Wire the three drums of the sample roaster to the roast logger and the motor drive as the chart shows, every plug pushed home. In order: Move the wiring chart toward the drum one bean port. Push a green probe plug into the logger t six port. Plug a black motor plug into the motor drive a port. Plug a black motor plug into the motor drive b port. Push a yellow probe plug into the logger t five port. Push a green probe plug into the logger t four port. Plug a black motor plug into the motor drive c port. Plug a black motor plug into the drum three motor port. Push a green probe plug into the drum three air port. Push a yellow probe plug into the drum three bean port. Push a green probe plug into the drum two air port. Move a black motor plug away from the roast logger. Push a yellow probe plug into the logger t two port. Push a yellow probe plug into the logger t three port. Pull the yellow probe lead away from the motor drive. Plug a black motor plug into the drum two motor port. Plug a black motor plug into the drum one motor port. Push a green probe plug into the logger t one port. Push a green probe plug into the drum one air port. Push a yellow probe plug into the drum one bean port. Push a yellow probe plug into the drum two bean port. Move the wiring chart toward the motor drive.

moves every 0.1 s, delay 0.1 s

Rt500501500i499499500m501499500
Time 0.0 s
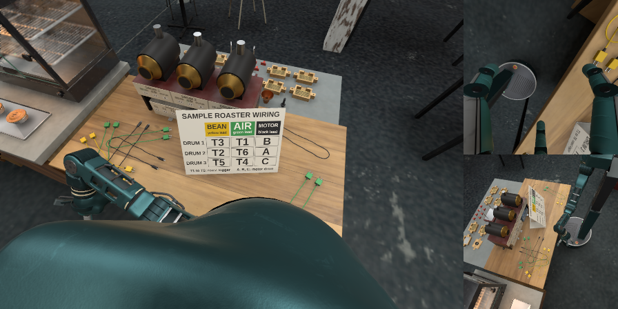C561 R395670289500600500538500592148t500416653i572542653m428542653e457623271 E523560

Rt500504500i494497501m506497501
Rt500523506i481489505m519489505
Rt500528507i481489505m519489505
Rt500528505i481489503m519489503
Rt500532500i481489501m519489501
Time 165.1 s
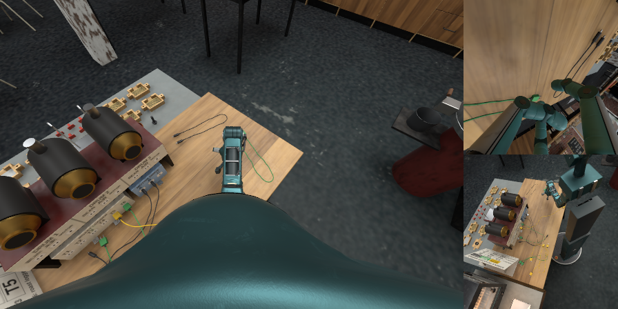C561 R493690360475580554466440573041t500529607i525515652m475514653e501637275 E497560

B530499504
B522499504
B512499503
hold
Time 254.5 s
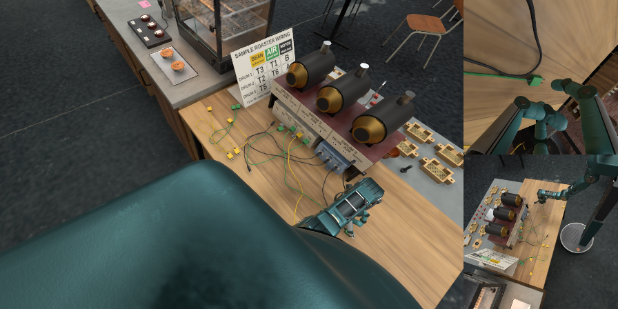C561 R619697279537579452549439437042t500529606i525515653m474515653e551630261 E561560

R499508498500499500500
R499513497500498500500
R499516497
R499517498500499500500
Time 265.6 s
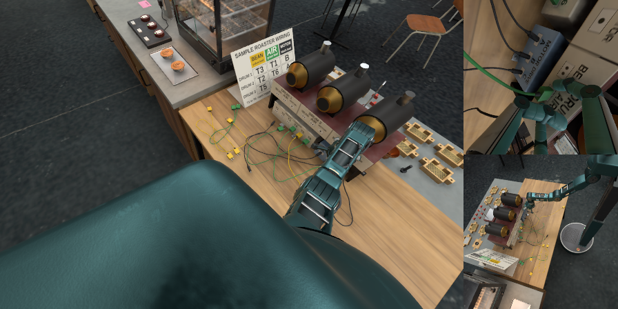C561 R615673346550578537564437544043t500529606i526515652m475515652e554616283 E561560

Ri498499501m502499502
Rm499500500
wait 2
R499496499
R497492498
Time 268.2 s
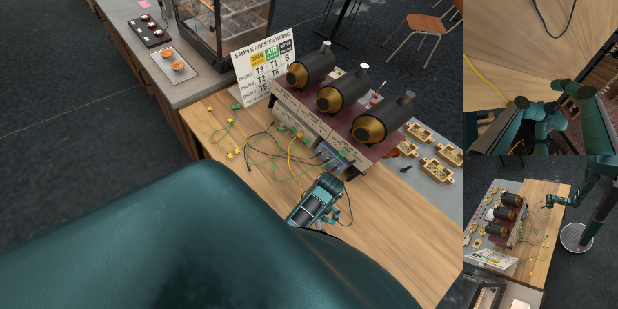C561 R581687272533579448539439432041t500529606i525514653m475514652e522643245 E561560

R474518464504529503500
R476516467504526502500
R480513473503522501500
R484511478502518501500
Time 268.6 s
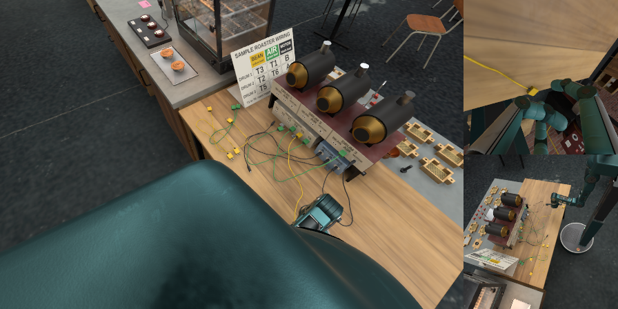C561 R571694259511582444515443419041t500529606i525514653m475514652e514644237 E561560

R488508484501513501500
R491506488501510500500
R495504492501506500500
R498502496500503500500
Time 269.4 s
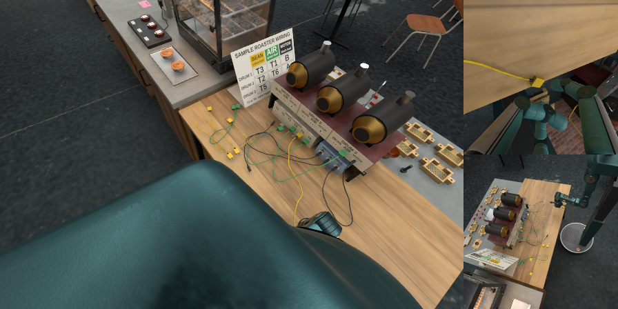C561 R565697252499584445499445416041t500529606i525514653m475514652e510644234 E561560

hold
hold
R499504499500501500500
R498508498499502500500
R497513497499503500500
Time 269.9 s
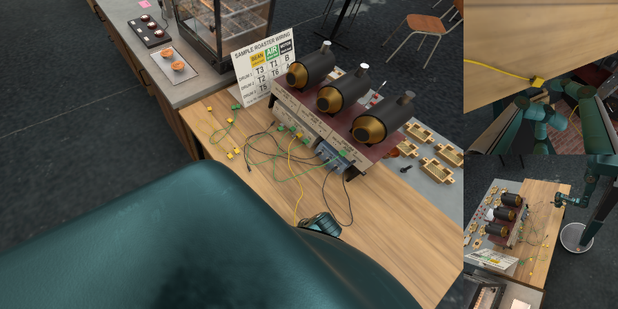C561 R565699252498583445498445417041t500529606i525514653m475514652e509644234 E561560

R497516497
R498517497500502500500
R499516498
R500513500500501500500
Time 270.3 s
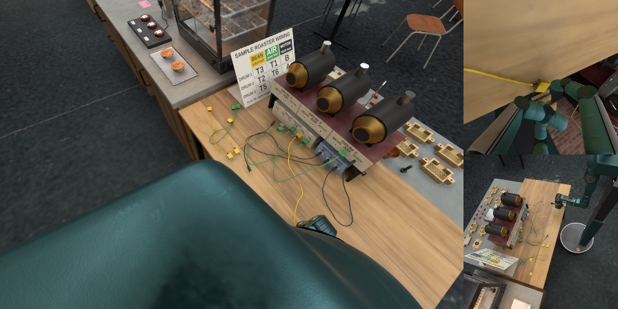C561 R564705251497583445495444417041t500529606i525514653m475514652e509644234 E561560

R499510500
R500506500
R500503500
R500502500
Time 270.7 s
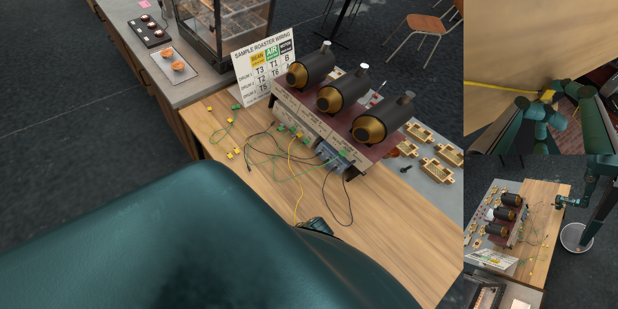C561 R564708250496583444495444417041t500529606i525514653m475514652e509644234 E561560

hold
hold
hold
hold
hold
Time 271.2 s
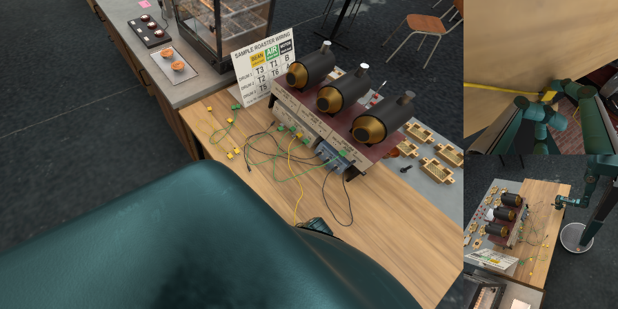C561 R564709250496583445495444417041t500529606i525514653m475514652e509644234 E561560

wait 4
Ri492496501m508496501
Ri484491493m516491494
Ri483490492m516491492
Ri484490491m516491491
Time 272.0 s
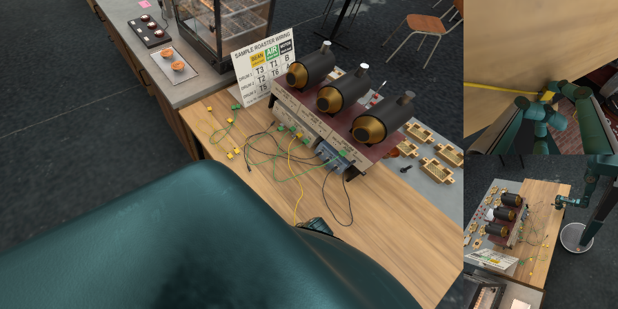C561 R564709251497583445495444417031t500529606i519511651m482510651e509644234 E561560

Ri484491491m516491491
Rm516491491
hold
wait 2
R500493500
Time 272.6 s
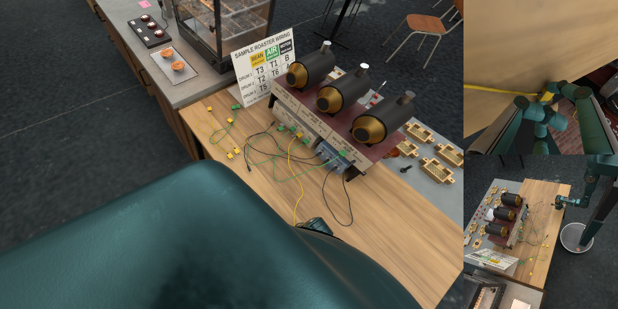C561 R564709250496583445495444417031t500529606i518511651m483510650e509644234 E561560

R500484502500499500500
R502475508499495500500
R505469517497489500500
R509467531496481499500
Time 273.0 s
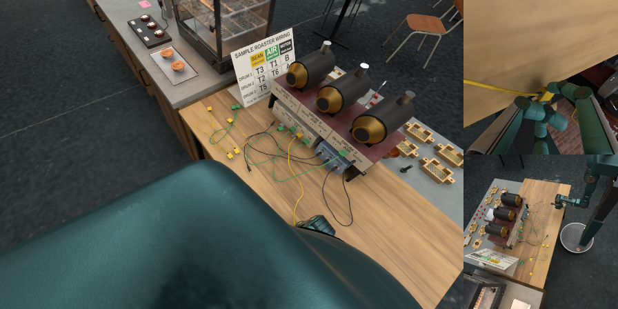C561 R565699254501582443501443418031t500529606i518511651m483510650e510644235 E561560

R511470542495474498500
R512474549494470498500
R512477550494468498500
R513479550495468497500
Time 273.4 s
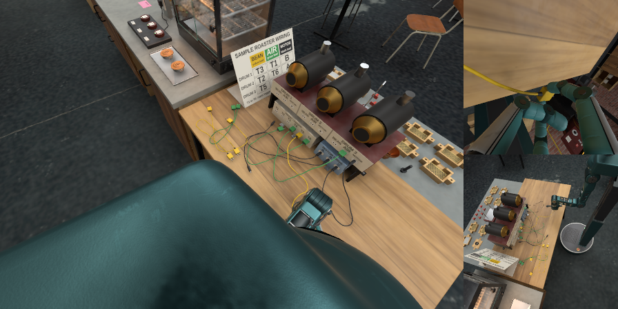C561 R570688273528577443532436430031t500529606i518511651m483510650e518644243 E561560

R513481549496469496500
R512481549497469496500
R512482549497468496500
R513482550498468496500
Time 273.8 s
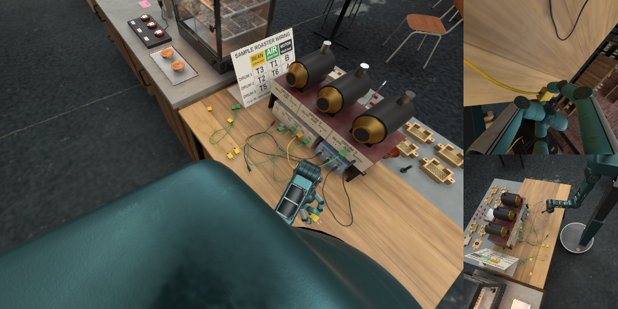C561 R576680292553572456553431450031t500529606i518511651m483510650e522642254 E561560

R513481550499468496500
R512481550499468497500
R512481550500468497500
R513482550500467499500
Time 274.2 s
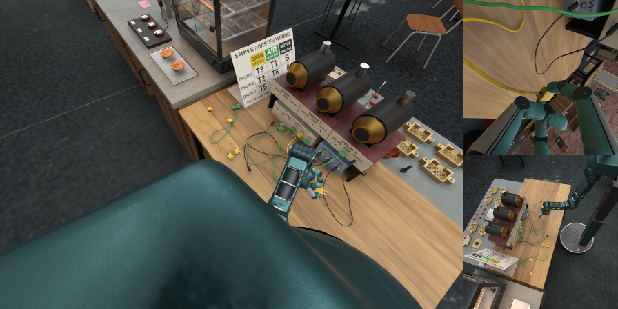C561 R582672314571568484566427480031t500529606i518511651m483510650e525639263 E561560

R514484549500467501500
R515490547499468504500
R516496544498469506500
R517503537496471509500
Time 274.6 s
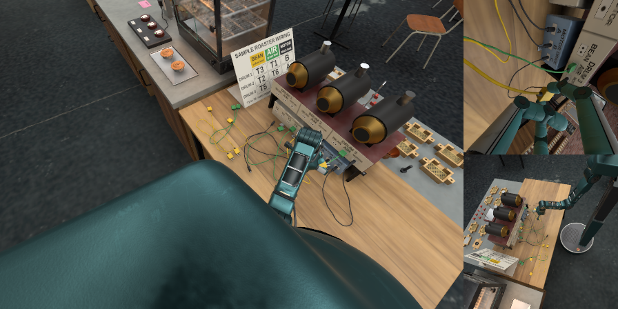C561 R587667335569570517569429513031t500529606i518511651m483510650e532633273 E561560

R517509529495475511500
R516510520494481510500
R514509513495486508500
R511507509496491506500
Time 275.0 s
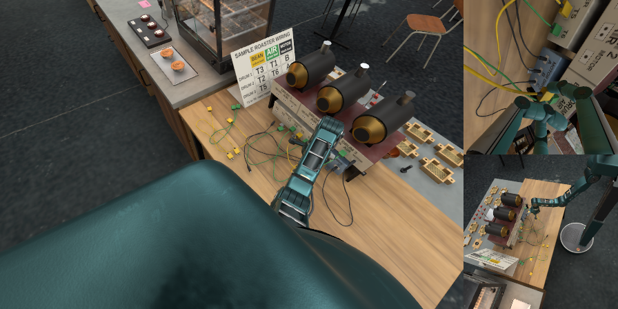C561 R594671347550581531569441541031t500529606i518511651m483510650e542623282 E561560

R509505506497495504500
R507502505
R507500504
R505499503
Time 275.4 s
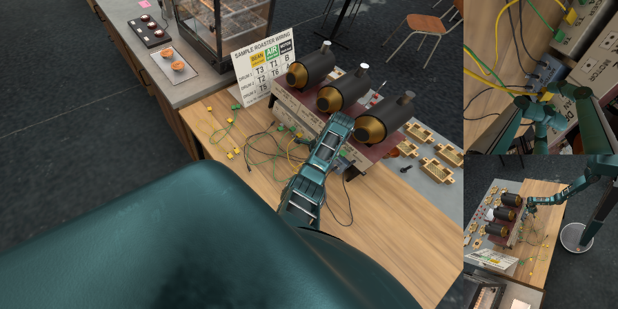C561 R598673350544584531569446548031t500529606i518511651m483510650e547618286 E561560

R503500501
hold
R501499500500499500500
R500499500
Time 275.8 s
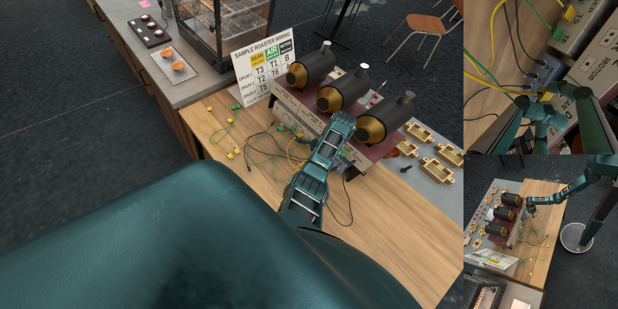C561 R598673350544584531569446548031t500529606i518511651m483510650e547617286 E561560

hold
hold
R504501503502500498500
R508502506503500497500
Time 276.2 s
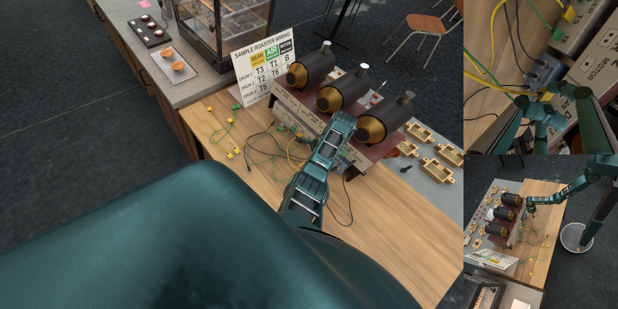C561 R599673350544584532569446548031t500529606i518511651m483510650e547617286 E561560

R510501507
R509500506501500500500
R507500505
R505500503
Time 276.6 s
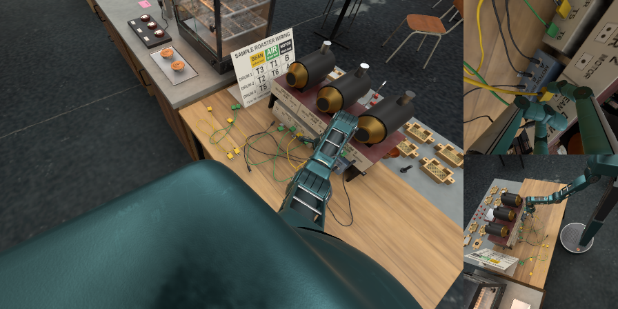C561 R602673353546582534568443547031t500529606i518511651m483510650e550614288 E561560

R503500502
R503499502
R503499502
R504500503
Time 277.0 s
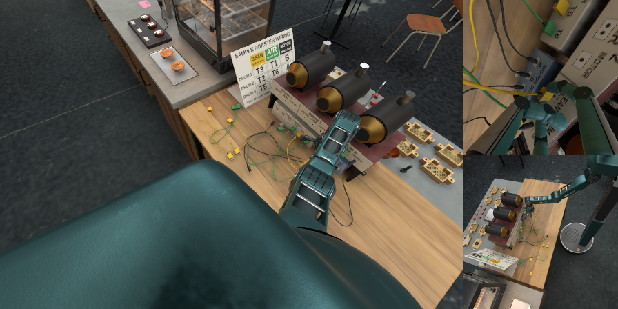C561 R604673354546582534568443547031t500529606i518511651m483510650e551612290 E561560

R504501503
R505499503
R506499504
R507500505
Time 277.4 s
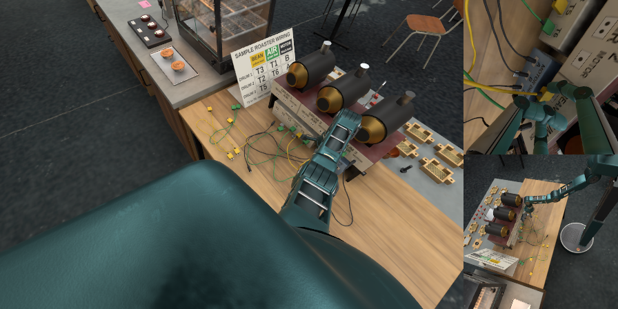C561 R606673355546582534568443547030t500529606i519511651m483510650e553610291 E561560

R507500505
R508499505
R509499505
R510499506
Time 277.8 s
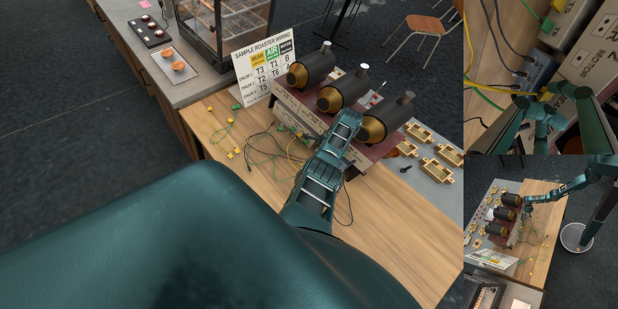C560 R607673356545583533568444547030t500529606i519511650m483510649e555607293 E561560

R511499507
R511499508
R510499507
R507499505
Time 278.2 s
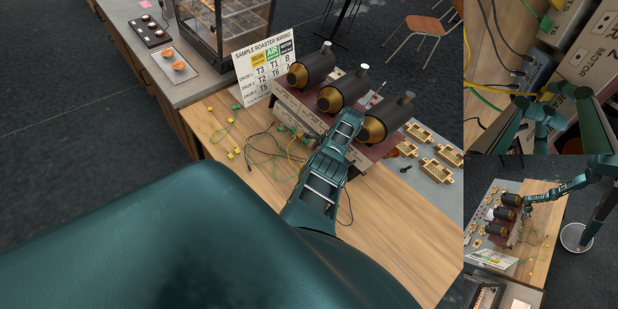C560 R608673357545583533568444547030t500529606i518510650m483510649e556604295 E561560

R504499503
R501499501
R500499500
hold
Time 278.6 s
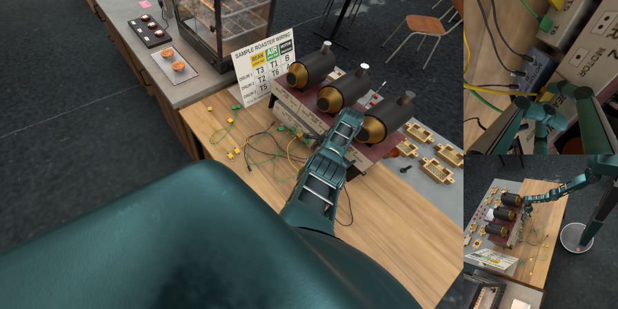C561 R607673356545582534568443547030t500529606i518511650m483510649e554607292 E561560

hold
hold
Ri509505499m492505498
Ri507504498m493504498
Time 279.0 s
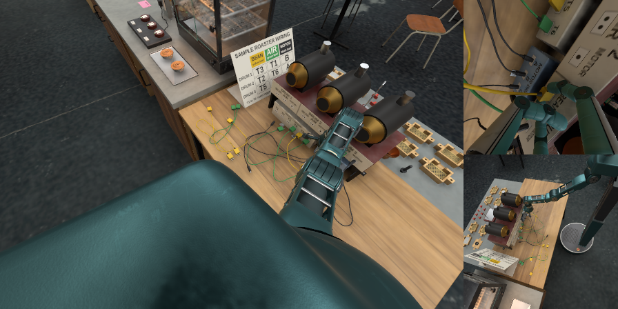C561 R607673356546582534568443547031t500529606i519511650m483510650e554607292 E561560

Ri508504498m493504498
Ri507504500m491505500
Ri502501502m496502503
Ri500500503m500500503
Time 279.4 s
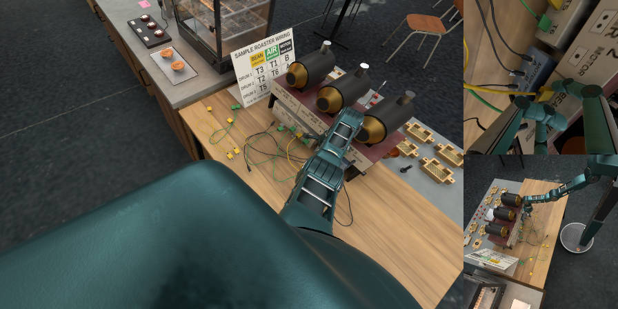C561 R607673356546582534568443547046t500529606i528516649m472516648e554607292 E561560

Ri498499503m503498503
Ri498499502m502499502
hold
Rm500500501
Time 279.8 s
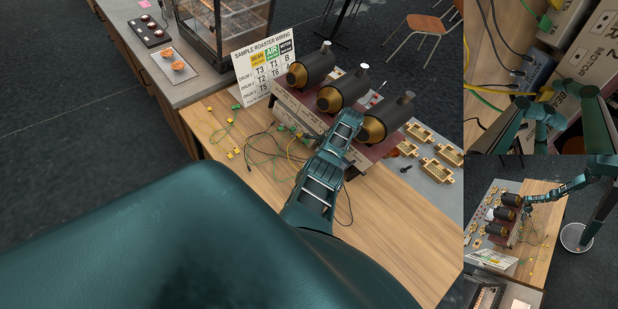C561 R607673356546582534568443547043t500529606i526515652m474515652e554607292 E561560

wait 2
R499497499
R498495499
R496493499500501500500
R494493498500501499500
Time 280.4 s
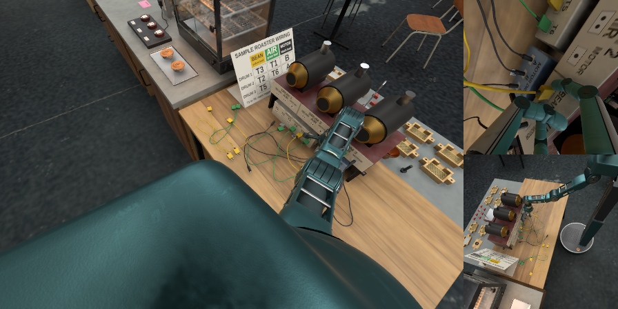C561 R606671356546582534568443547042t500529606i526515652m474515652e553609291 E561560

R491493499501502499500
R488493501501502499500
R482493502500503499500
R476493503500505498500
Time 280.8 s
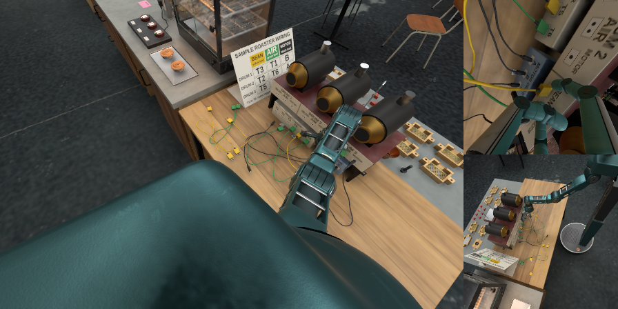C561 R601668356548581533568442544043t500529606i526515652m474515652e548613290 E561560

R463497506501507497500
R452502508501509496500
R445512506501512496500
R445521502502513497500
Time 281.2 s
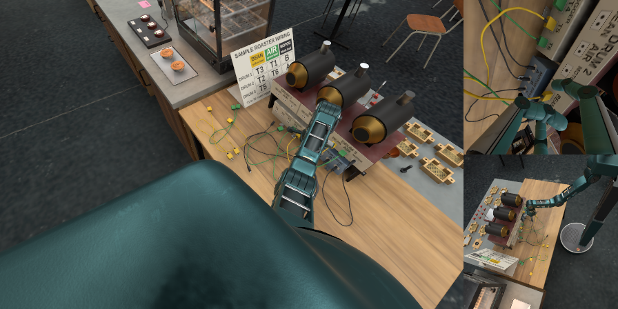C561 R586668358555579528570438536043t500529606i526515652m474515652e536621289 E561560

R450526499501512498500
R457526497501511498500
R465524497501509498500
R471520498501507499500
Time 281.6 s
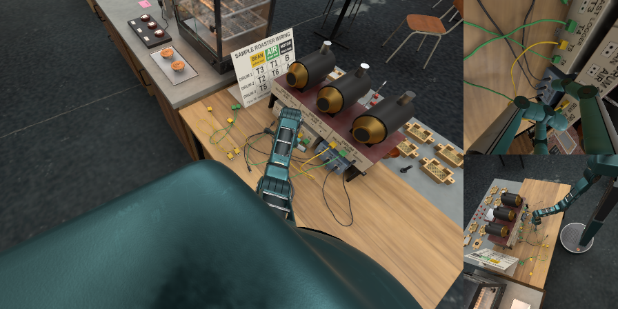C561 R566678357562576519573435522043t500529606i526515652m474515652e525626286 E561560

R479515498501505499500
R485510499501504500500
R490507499500503500500
R494504500
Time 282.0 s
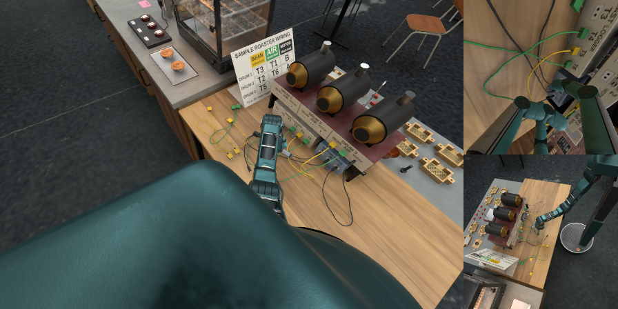C561 R557684356564575514573434516043t500529606i526515652m474515652e521627286 E561560

R497502500
hold
hold
hold
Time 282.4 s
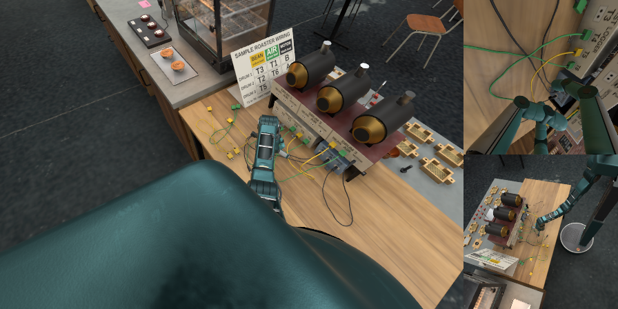C561 R556685357565575514573434516042t500529606i526515652m474515652e521627286 E561560

hold
B507500506
B518500516
B532501529
B544502539
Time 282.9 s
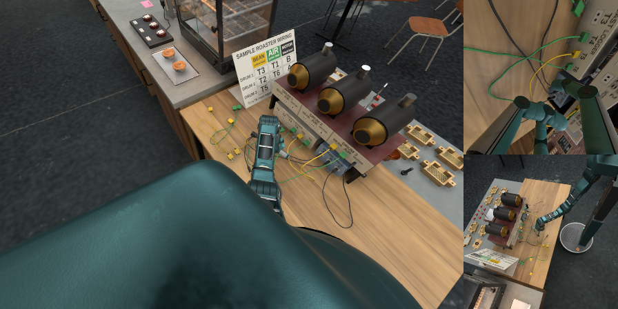C560 R557684357565575515573434515043t500529606i526515652m474515652e523627287 E561560

R503503503 B554502547
R502502503 B560503551
B564503557
B565503558
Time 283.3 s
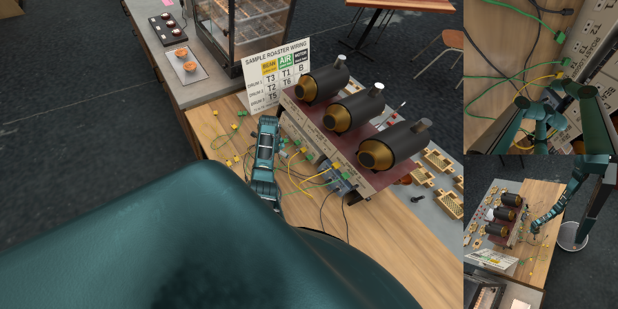C561 R556685357564575515574434516043t500529606i526515652m474515652e520627286 E561560

B563503555
B559503552
B551502545
B540502535
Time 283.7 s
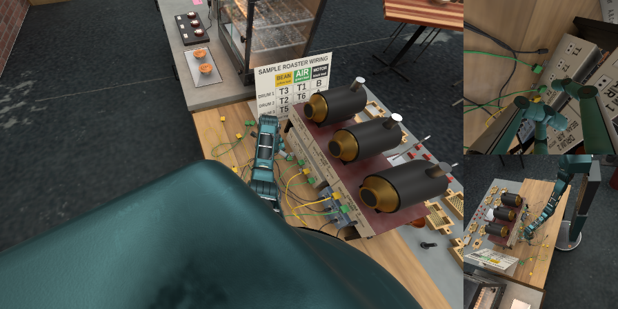C561 R556685356564575514574434516043t500529606i526515652m474515652e521627287 E561560

B528501524
R497498498 B515501512
R498498497
hold
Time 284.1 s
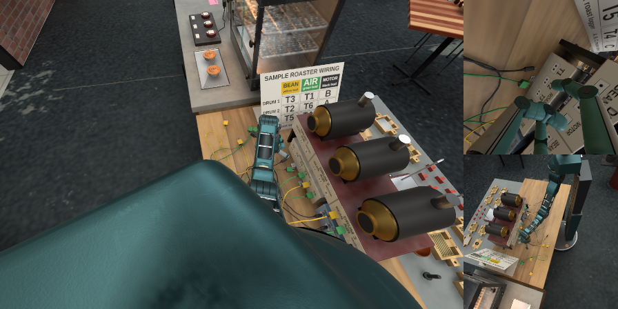C561 R556685356564575514574434516043t500529606i526515652m474515652e520627285 E561560

hold
hold
hold
hold
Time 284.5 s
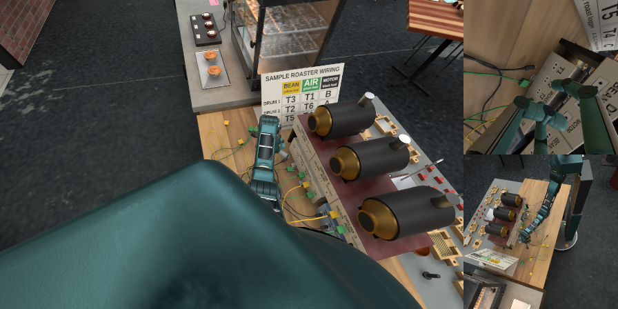C561 R556685356564575514573434516042t500529606i526515652m474515652e521627286 E561560

hold
hold
hold
hold
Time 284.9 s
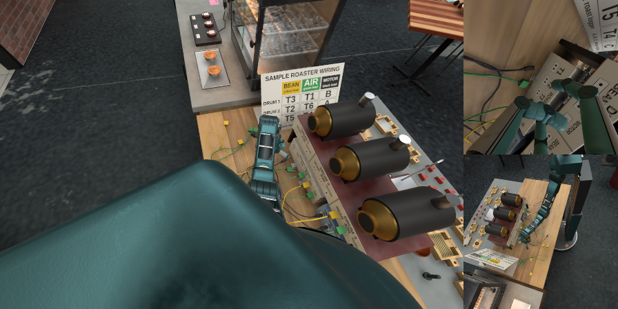C561 R556685357564575514573434516043t500529606i526515652m474515652e521627286 E561560

B500500500 E497500
E480500
E450500
E416500
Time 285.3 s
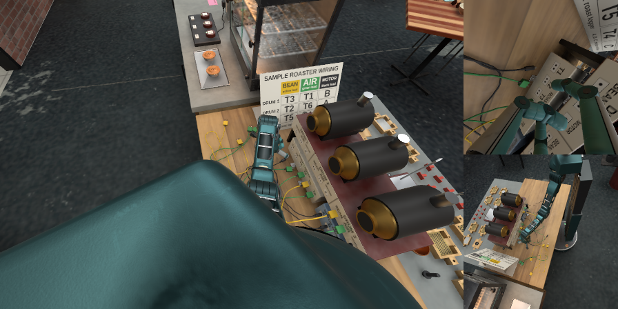C561 R547685360563575519572434521042t500529606i526515652m474515652e517627287 E557560

E389500
E378500
E386500
E412500
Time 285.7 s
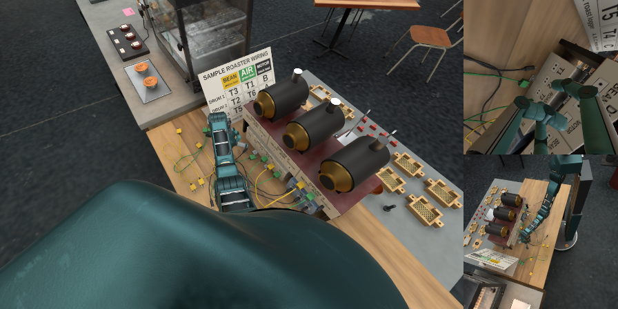C561 R483685367548575546555434551043t500529606i526515652m474515652e488627288 E530560

hold
hold
hold
hold
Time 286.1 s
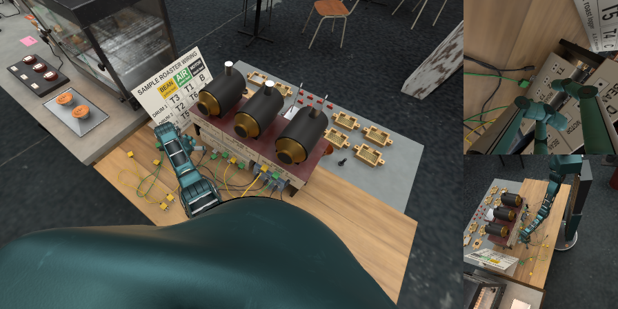C561 R458685361539575553545434560043t500529606i526515652m474515652e478627285 E519560

hold
hold
hold
R505504500499502500500
R511509500499505501500
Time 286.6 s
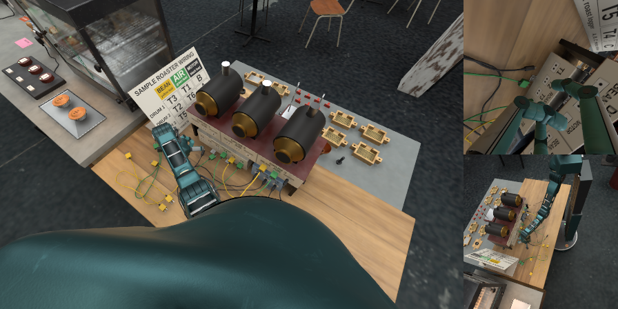C561 R459686361539575553545434560042t500529606i526515652m474515652e478627285 E519560

R517514499499508501500
R521517499498509502500
R522518499497510502500
R520517499498509502500
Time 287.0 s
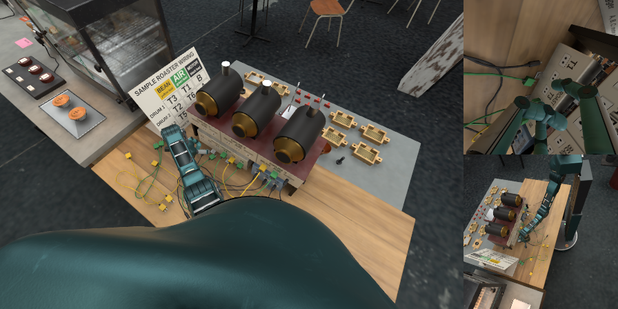C561 R468693361544578544555437555043t500529606i526515652m474515652e481627287 E519560

R515513499499508501500
R511510498499506501500
R507506499499503501500
R504504499499502501500
